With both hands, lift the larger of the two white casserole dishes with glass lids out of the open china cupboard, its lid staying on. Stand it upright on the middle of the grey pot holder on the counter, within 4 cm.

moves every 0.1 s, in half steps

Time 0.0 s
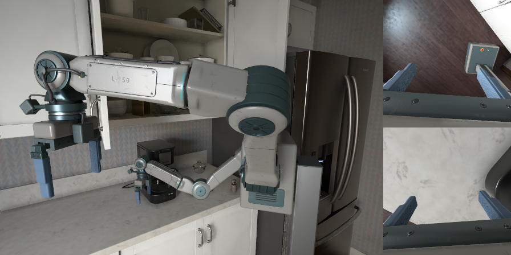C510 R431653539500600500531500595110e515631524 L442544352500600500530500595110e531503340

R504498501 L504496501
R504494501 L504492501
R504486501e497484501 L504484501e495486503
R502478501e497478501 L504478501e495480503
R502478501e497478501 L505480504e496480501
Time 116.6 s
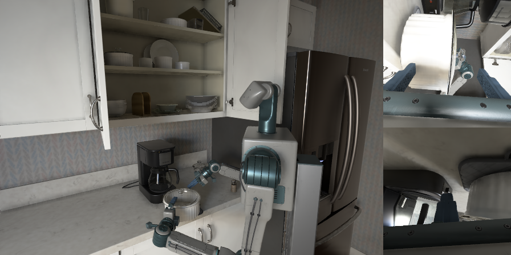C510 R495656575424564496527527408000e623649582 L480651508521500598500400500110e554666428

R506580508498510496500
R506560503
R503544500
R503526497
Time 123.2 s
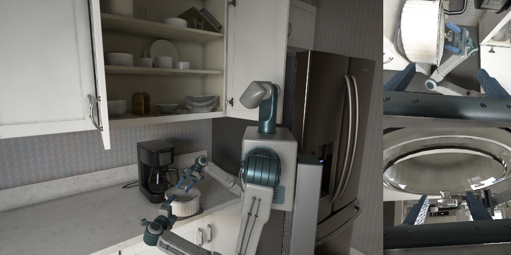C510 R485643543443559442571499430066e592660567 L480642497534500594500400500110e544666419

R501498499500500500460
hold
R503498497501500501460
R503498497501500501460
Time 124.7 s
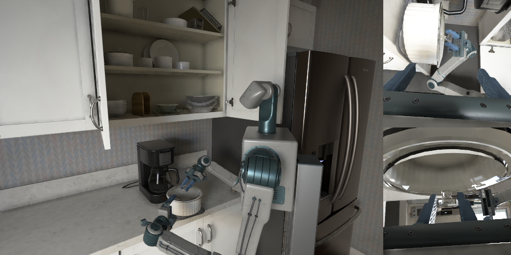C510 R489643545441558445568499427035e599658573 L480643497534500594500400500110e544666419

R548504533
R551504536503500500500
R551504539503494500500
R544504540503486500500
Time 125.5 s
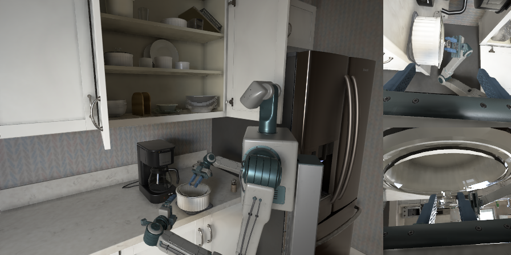C510 R502643557448558437577499436035e616638598 L480642497534500594500400500110e544666419

R522504544504472501500
R521506549504472501500
R519504553503472500500
R517504556501472501500
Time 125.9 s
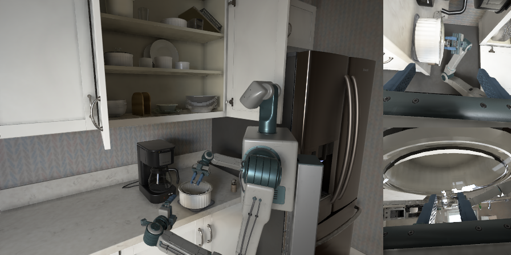C510 R505643564459558429586499449035e616632604 L480642497534500594500400500110e544666419

R515504560501474501500
R513504560503478503500
R511504562504484501500
R508504562504488501500
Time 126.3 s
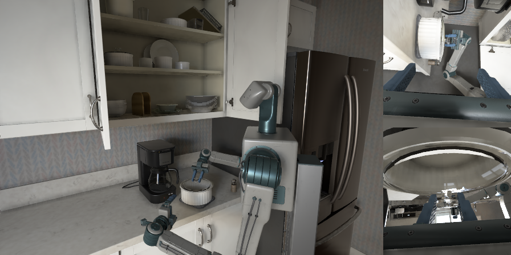C510 R508643573469558424592499461035e613628608 L480642497534500594500400500110e544666419

R506504565503490503500
R504504566501492501500
R503504565
R500506565
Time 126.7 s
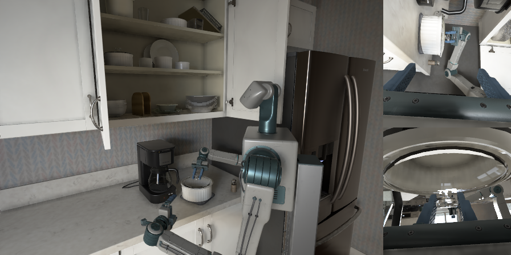C510 R508643584473558423594499466035e611625611 L480642497534500594500400500110e544666419

R500506565
R500506565
R499506567504502501500
R497506562504504501500
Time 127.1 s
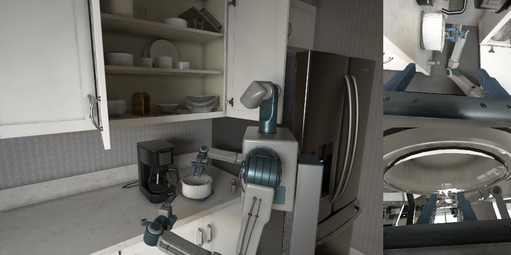C510 R508643594473558423594499466035e610623613 L480642497534500594500400500110e544666419

R497506560
R497506551501506501500
R496506543501506501500 L500498500
R497506533
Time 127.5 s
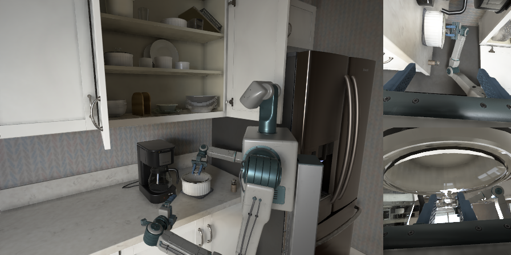C510 R508643603471558424593499463035e608621614 L480642497534500594500400500110e544666419

R498506526504504501500
R498506520
hold
hold
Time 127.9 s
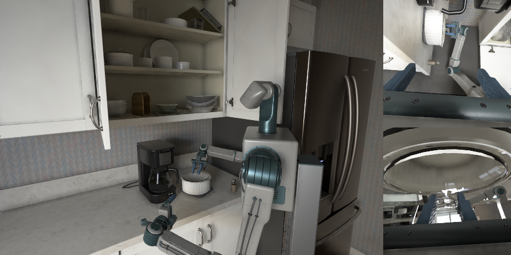C510 R508643606470558425592499462035e608620615 L480642497534500594500400500110e544666419

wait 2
R500504503501502501540
R500504503501502501540
R500502503501500501540
R501500501503500503540
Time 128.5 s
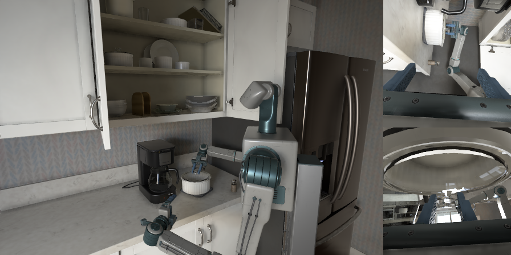C510 R507643607469558424592499462039e608620615 L480642497534500594500400500110e544666419

R500498500503500503540
R501492499503500500519
R501484496
R503474497501500501530
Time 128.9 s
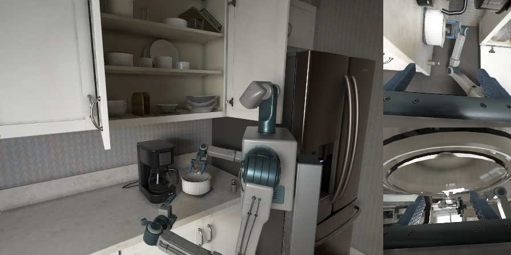C510 R507643607469558425592500462080e608619615 L480642498534500594500400500110e544666419

R502460504
R501448517
R497434536500500500500
R497426554
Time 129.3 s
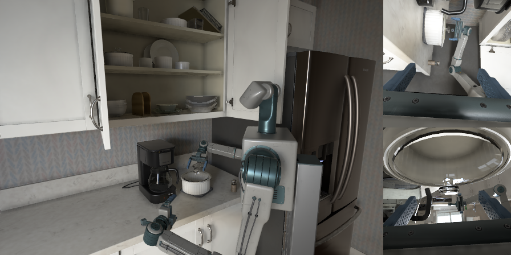C510 R507636610469559425592500462110e608615618 L480642498534500594500400500110e544666419

R494424563
R496428564
R497442551
R499458537
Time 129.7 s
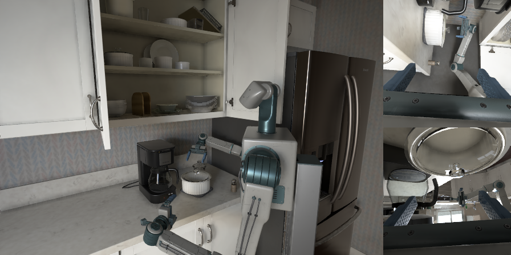C510 R506624620469559425592500462110e602611620 L480642498534500594500400500110e544666419

hold
R502488507
hold
hold
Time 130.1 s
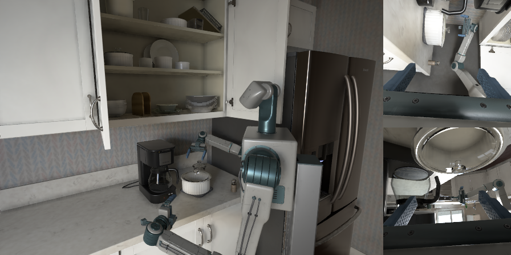C510 R506622623469559425592500462110e600611621 L480642498534500594500400500110e544666419

hold
R501496496
hold
hold
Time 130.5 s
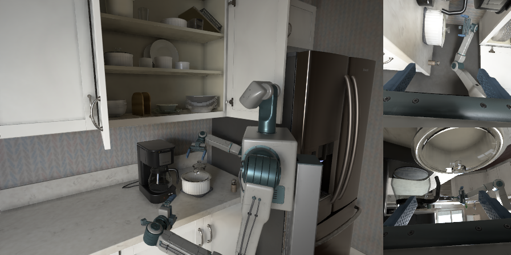C510 R506621623469559425592500462110e600611621 L480642498534500594500400500110e544666419

hold
hold
hold
hold
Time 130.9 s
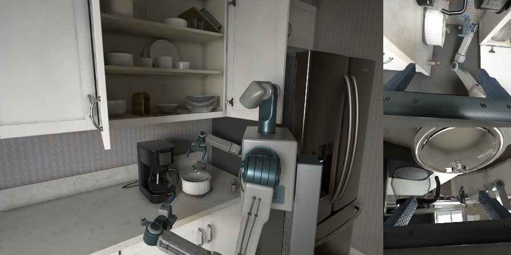C510 R506621623469559425592500462110e600611621 L480642498534500594500400500110e544666419

done
